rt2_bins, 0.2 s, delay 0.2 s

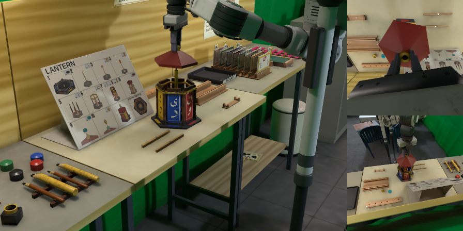R 661 284 294, 1 1 -100, -57 82 0, 26. Base. Camera -686 1158 677, 78 -50 -38, -54 -84 0

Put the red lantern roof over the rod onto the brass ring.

0 128 128 115 126 129 140 255 128 128 128
